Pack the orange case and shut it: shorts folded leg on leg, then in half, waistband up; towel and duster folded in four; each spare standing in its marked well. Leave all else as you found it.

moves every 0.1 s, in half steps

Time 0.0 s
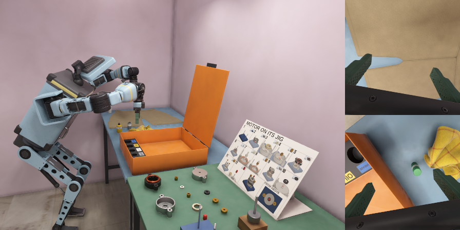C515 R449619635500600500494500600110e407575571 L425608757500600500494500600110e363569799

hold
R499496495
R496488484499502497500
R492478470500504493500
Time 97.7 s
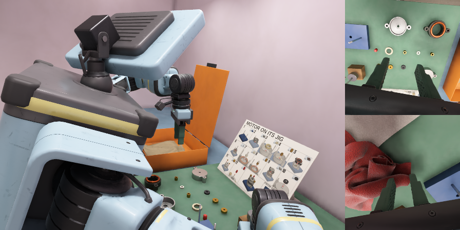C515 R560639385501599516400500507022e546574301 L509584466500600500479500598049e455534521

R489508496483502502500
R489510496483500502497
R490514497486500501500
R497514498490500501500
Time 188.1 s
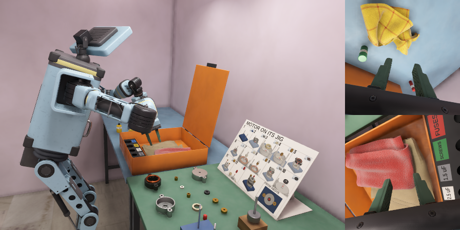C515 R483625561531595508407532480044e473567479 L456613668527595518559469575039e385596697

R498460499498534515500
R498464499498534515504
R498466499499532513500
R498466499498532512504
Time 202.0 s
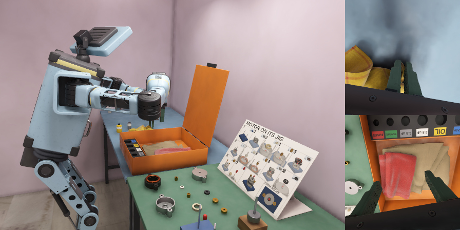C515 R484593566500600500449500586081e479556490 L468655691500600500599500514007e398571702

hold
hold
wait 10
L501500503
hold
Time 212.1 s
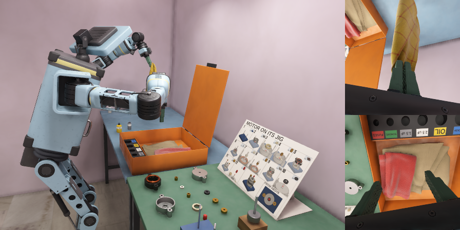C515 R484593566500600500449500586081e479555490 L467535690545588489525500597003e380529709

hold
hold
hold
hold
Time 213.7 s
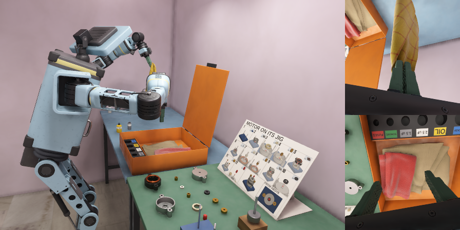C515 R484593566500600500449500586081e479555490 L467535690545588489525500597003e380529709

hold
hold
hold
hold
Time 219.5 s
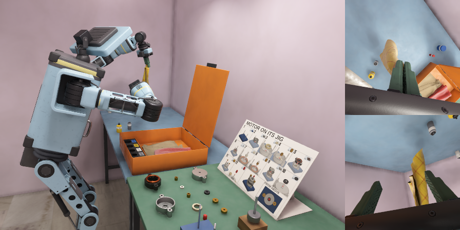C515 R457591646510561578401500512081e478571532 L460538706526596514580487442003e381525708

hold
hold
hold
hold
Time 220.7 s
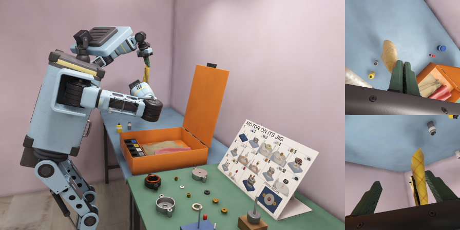C515 R457591646510561578401500512081e478571532 L460538706526596514580487442003e381525708

hold
hold
hold
R499500506500500500497
R498500515503502499493
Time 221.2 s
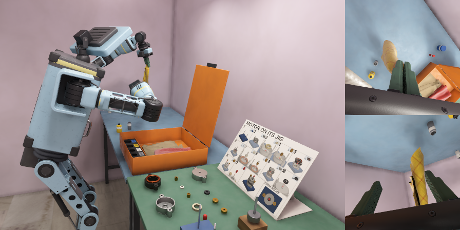C515 R457591646510561578401500512079e478571532 L460538706526596514580487442003e381525708

R497500526505502499500
R496502532507504500494
R494502538510504499500
R494504543510504499494
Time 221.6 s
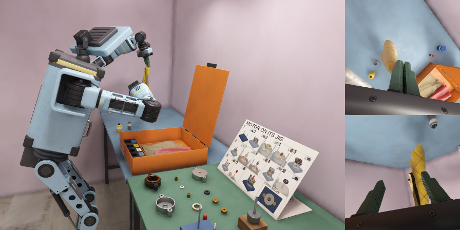C515 R456591653512557581401500515068e476574537 L460538706526596514580487442003e381525708

R497504546511504497500
R498504547511506497494
R499504546510506499500
R500502544510504499494e482512531
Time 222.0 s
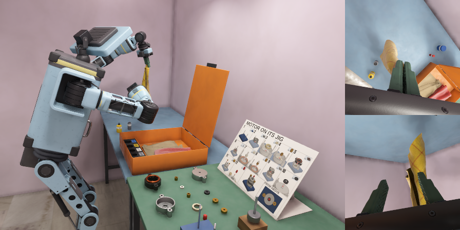C515 R455592663516551585402500519056e472578545 L460538706526596514580487442003e381525708

R500504544511504497500e481512529
R500504544513504498495e479516529
R503504543510504499500
R504504541510504499500
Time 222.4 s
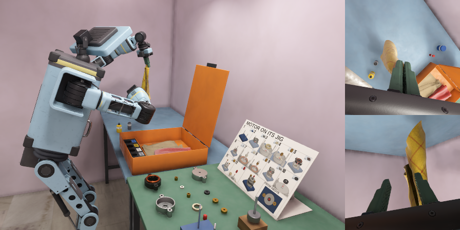C515 R456593673519544588402500522045e467581552 L460538706526596514580487442003e381525708

R506506542
R506508542503502499495
R507508543
R508508542
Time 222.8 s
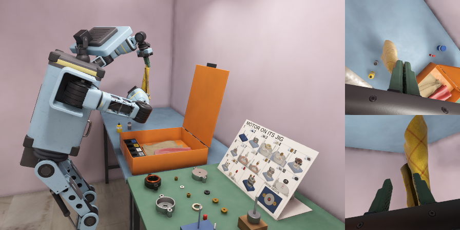C515 R457594682521541589403500523040e462581559 L460538706526596514580487442003e381525708

R511508536
R510506531
R508504523
R504504516500500500497
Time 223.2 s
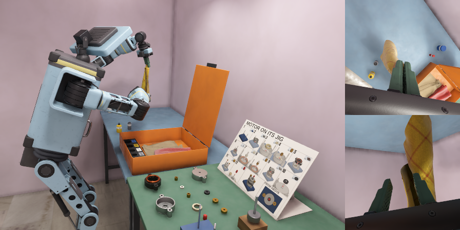C515 R459595689521541589403500523040e459580564 L460538706526596514580487442003e381525708

R504502509500500500497
R501500503500500500497
hold
hold
hold
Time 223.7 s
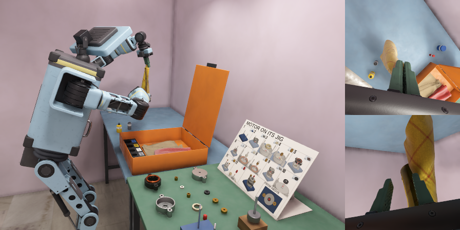C515 R459596690521541589403500523037e458580565 L460538706526596514580487442003e381525708

hold
R500500500500500500497
hold
R500500500500500500491
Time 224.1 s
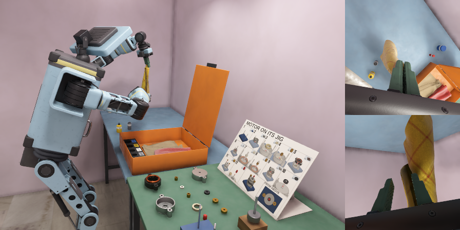C515 R459596690521541589403500523027e458580565 L460538706526596514580487442003e381525708

hold
hold
hold
R500500500500500500488
hold
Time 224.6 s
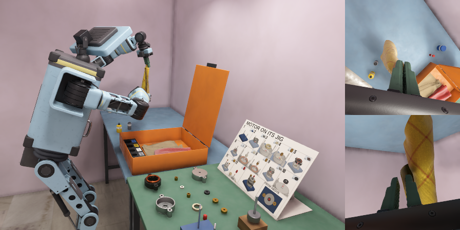C515 R459596690521541589403500523013e458580565 L460538706526596514580487442003e381525708

hold
hold
R500500500500500500494
hold
hold
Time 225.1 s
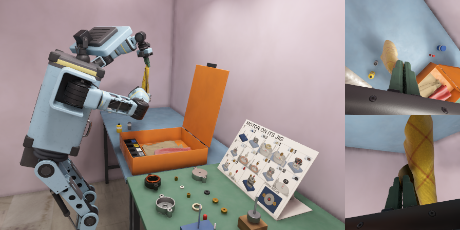C515 R459596690521541589403500523004e458580565 L460538706526596514580487442003e381525708

hold
R500500500500500500495
hold
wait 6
R501500498
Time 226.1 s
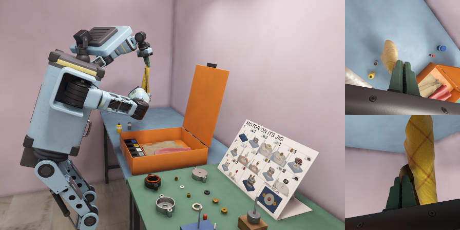C515 R459596690521541589403500523002e458580565 L460538706526596514580487442003e381525708

R502500497 L502500497 B500501501
R503500495 L504500493500502500500 B501503501
R502500492 L503500490 B501504501
R506500490500502500500e510498490 L505500491 B501504502
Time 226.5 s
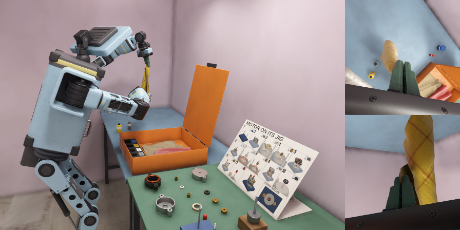C515 R459596690521541589403500523002e459580565 L460538706526596514580487441003e381525709

R506500485 L505500487 B501505503
R506500481 L506498481500502500500 B501506503
R506502481 L508500477 B502507504
R509502480500502500500 L510502478 B502508504
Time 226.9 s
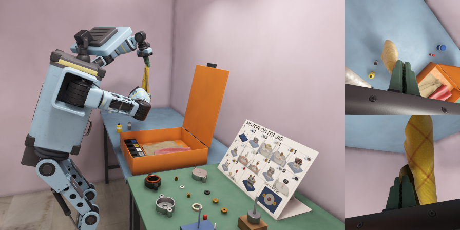C515 R459596690521541589403500523002e461580565 L460538706526596514580487441003e381525710

R511500476 L511502476500502500500 B502510504
R511500472500502500500 L510500474 B503511505
R510500471500502500500 L512500470500502500500 B503511506
R512500470 L515500469 B503511506
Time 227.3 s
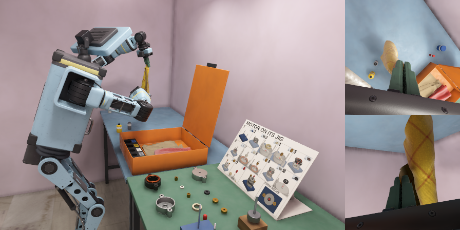C515 R459596690521541589403500523002e464582566 L460538706526596514580487442003e382524714

R514500467500502500500 L514500467500504500500 B503512506
R514500464500504500500 L515500462e515490490 B503513506
R515502462 L515502462500502500500e516486488 B503514507
R515500462500502500500 L516500461500502500500 B503515507
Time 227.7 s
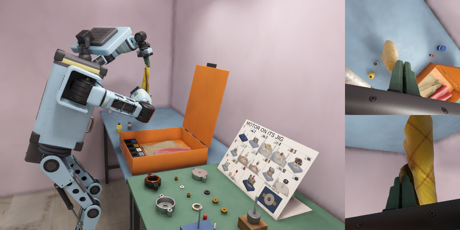C515 R459596690521541589403500523002e466584567 L460538706526596514580487442003e382522718

R514500460500502500500 L517500459500504500500 B504515507
R514502460500504500500e520504465 L518502460 B504516508
R517500459500504500500 L519498458500504500500 B504516508
R518500457 L518498457 B504516508
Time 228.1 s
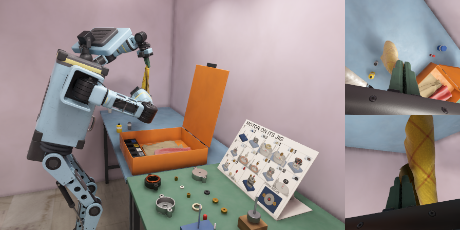C515 R459596690521541589403500523002e470585568 L460538706526596514580487441003e383521722

R517498454500502500500 L517498454498504499500 B504516508
R517502454500504500500 L520502454 B504517508
R518502457500504500500 L519502455500504500500e524488482 B504517508
R518500457500504500500 L518500457500504500500e523486481 B504517508
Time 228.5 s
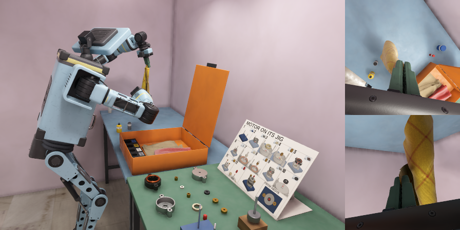C515 R459596690521541589403500523002e472586569 L460538706526596514580487441003e384520726

R517498454 L517498454500504500500e523488481 B504517508
R517502454500504500500 L520502454 B504516508
R518498457500504500500 L520498454500504500500 B504516508
R518502457 L519502455 B504516508
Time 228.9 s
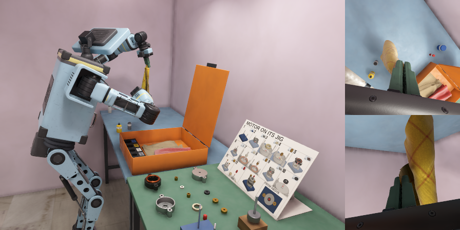C515 R460596690521541589403500523002e473587569 L460538706525596514580487441003e385518730

R517500459500502500500 L517500459500504500500 B504516508
R515500458500504500500e509494459 L517500459 B503516508
R516500461 L517500459500502500500 B503515508
R515498462500502500500 L516498461500504500500 B503515507
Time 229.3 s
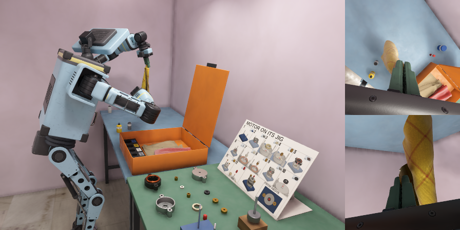C515 R459596690521541589403500523002e474586570 L460538706525596514580487442003e385517733

R515500462500502500500 L517498462 B504514507
R514500464500504500500 L515502465500502500500 B504513506
R514500467 L514500467500502500500e513490482 B503513506
R513500468 L513500468 B503512506
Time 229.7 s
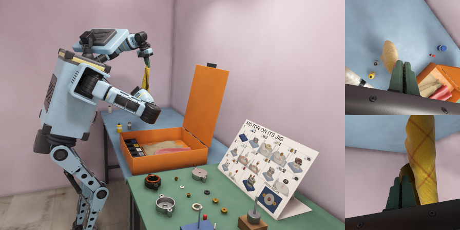C515 R460596690521541589403500523002e474586570 L460538706525596514580487442003e386515735

R508500470500502500500 L511498469500502500500 B503511506
R510502471 L511500472500504500500 B502510505
R512502475500502500500 L511502472 B502509504
R510498478 L509500475 B502509504
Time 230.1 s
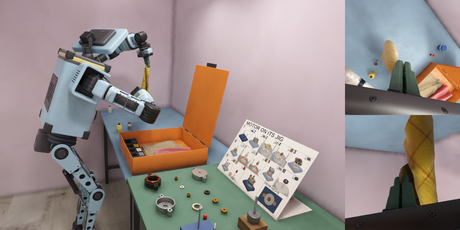C515 R460596690521541589403500523002e474586569 L460538706525596514580487441003e386514736

R506498481500502500500 L507498479 B502508504
R505500482 L506500485500502500500 B502507503
R506502485 L506500485 B501505503
R505500487 L507500488 B501504502
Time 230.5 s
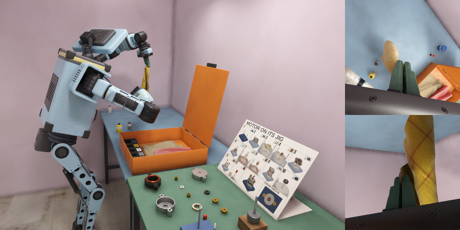C515 R459596691521541589403500523002e473585570 L460538706525596514580487441003e386514737

R504500489 L504500489 B501503502
B501502501
R501500498 L501500498
hold
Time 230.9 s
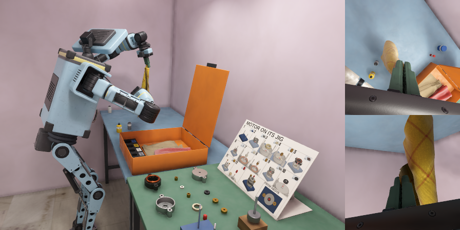C515 R459596690520541589403500522002e473585569 L460538706525596514580487442003e387514737

R501500498500502500500
R500500500
hold
hold
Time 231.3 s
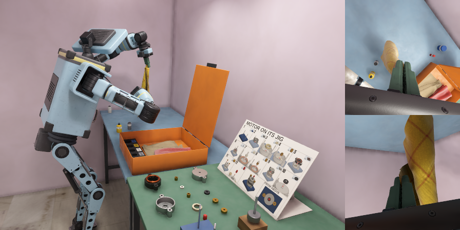C515 R459596690521541589403500523002e473585569 L460538706525596514580487442003e387514737

hold
hold
hold
hold
R501498498497498501500 L498502503499496502500
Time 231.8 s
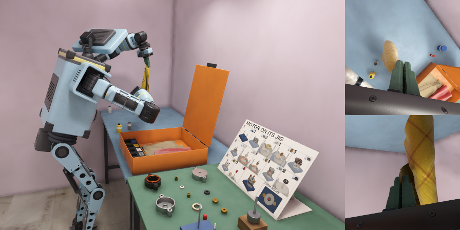C515 R459596690521541589403500523002e473585569 L460538706525596514580487442003e387514737

R503496495493496500500 L496502507499492502500
R507494492488492500500 L493504512496488502500
R508492491486490501500 L489508515495486504500e486494508
R509490489483486502500 L487510518495480504500e479486509
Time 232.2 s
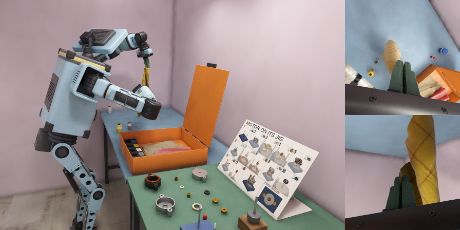C515 R461595689517547586402501518002e476579569 L459539708522597514585488449003e386514738

R508488486478484501500 L486510520495478504500e483492509
R511486485478486501500 L486512520493478505500e491504511
R510490487478486501500 L485516522493478505500e492508514
R509486489478484501500 L486514520493476505500
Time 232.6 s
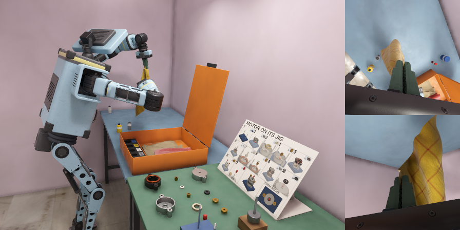C515 R463592686507560579400502507002e479567568 L456542713517598512593489464003e383513740

R507486488478484501500 L486518517494476506500
R508486486478484501500 L486520517494476506500
R507486488478484501500 L484518516494478506500
R506486490478486501500 L484518516494478506500
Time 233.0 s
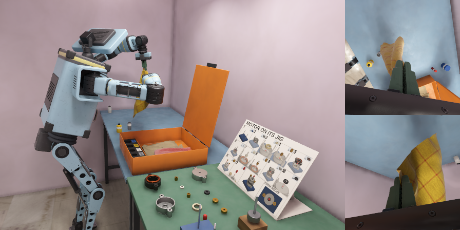C515 R464589683498572569400502495002e480559570 L452546716511599510598491481003e381515743

R504484489478486501500 L486520517493478505500
R504482489478484499500 L487522515492476502500
R505482491478484494500 L486522513493476500500
R507482492479484493500 L486522513493478500500
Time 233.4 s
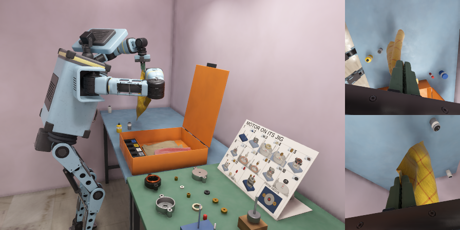C515 R465585681492582556401501484002e481552575 L449550719507600506600493499003e379518747

R508484491480486495500 L486524513492478502500e486510517
R508484491480486495500 L486526513492478502500e486510517
R508482491481484494500 L487528511493478500500e485514519
R506484490479484493500 L485532510492476502500e482516520
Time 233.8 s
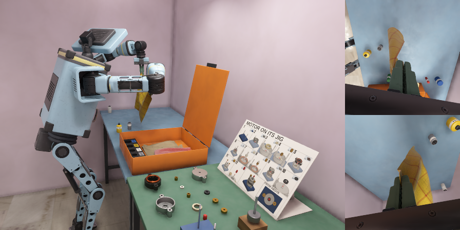C515 R467582679490590542404502472002e481547580 L446556722505600502599494516003e375521750

R505478491479484493500 L485528510493476500500
R505478491479484493500 L485528510493478500500
R505482491481486494500 L485536510492478502500
R506480494481486494500 L486536508490478501500
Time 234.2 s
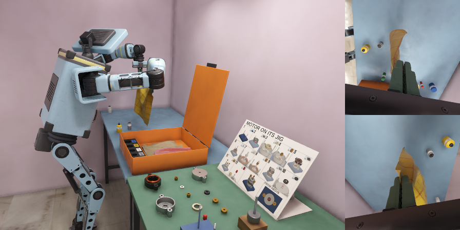C515 R468578677491595529408503462002e480541587 L443562724505600498595496531003e372525754

R506478494481484494500 L486534508491478500500
R504480493481486494500 L487532506493480500500
R503484495483488493500 L488530505495482501500
R504488498489490496500 L492522502496486500500
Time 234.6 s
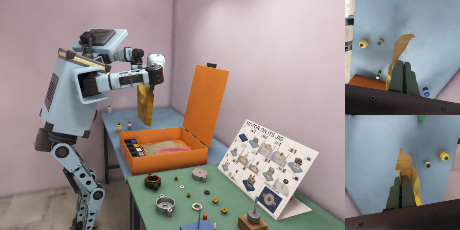C515 R469573676494599513413501451002e478536594 L440570725505600492588499547003e368529758

R504490498492494498500e494482510 L495516504497490501500
hold
L500502500
hold
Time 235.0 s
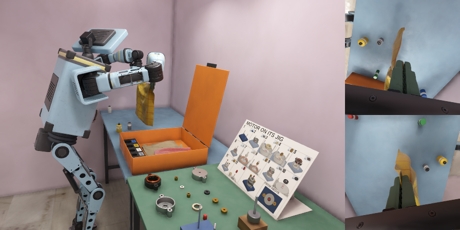C515 R470572675495599509414500449002e477534595 L440572726505599491586500551003e367531759

hold
hold
hold
hold
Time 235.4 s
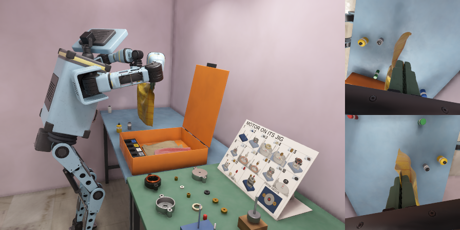C515 R470572675495599509414500449002e477534595 L440572726505599491586500551003e367530759

hold
hold
hold
hold
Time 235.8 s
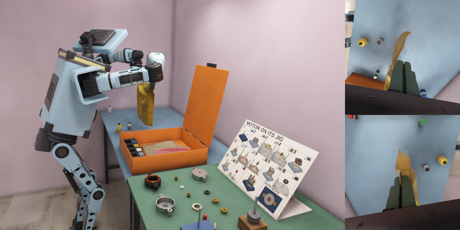C515 R470572675495599509414500449002e477534595 L440572726505599491586500551003e367530759

hold
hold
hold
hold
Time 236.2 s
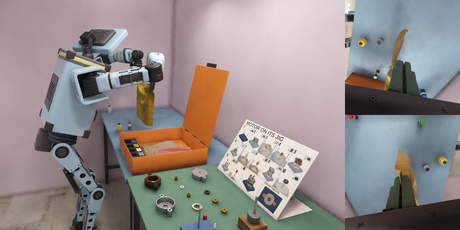C515 R470572675495599509414500449002e477534595 L440572726505599491586500551003e367530759

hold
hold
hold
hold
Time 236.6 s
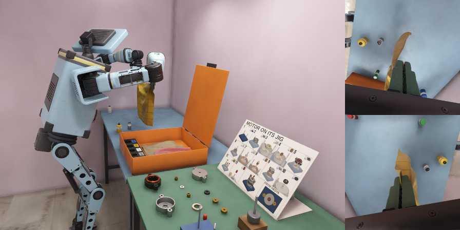C515 R470572675495599509414500449002e477534595 L440572726505599491586500551003e367530759

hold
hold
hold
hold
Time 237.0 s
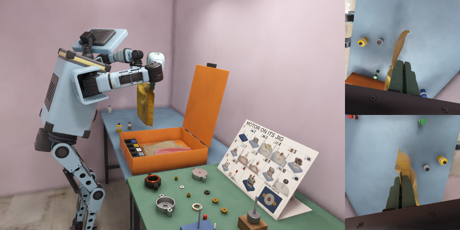C515 R470572675495599509414500449002e477534595 L440572726505599491586500551003e367530759

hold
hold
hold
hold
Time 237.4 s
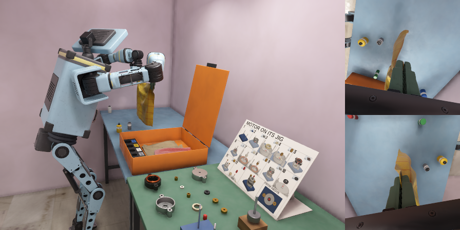C515 R470572675495599509414500449002e477534595 L440572726505599491586500551003e367530759

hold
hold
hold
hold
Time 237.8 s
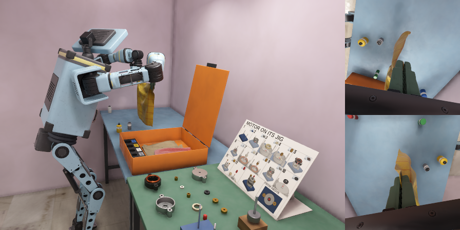C515 R470572675495599509414500449002e477534595 L440572726505599491586500551003e367530759

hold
R495504497 L493506496
R488508493 L488512493
R483512490 L483518490
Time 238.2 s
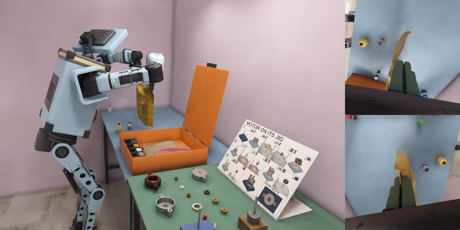C515 R468573674495599509414500449002e477534594 L438574725505599491586500551003e366531759

R479516488500498500500 L479524488
R477520487 L477530487e483508509
R477524487 L477532487e483508509
R481524489 L481532489e486510508
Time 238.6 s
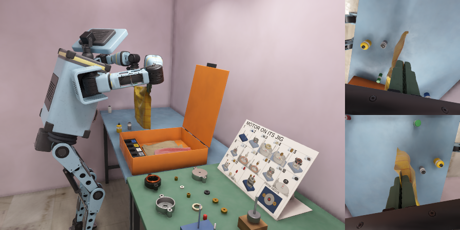C515 R463578672495599509414500449002e478536592 L433580722505599491586500551003e363533761

R484526491 L484536491e489512507
R488524493 L490534494
R491526495 L491536495
R497526498 L495536497
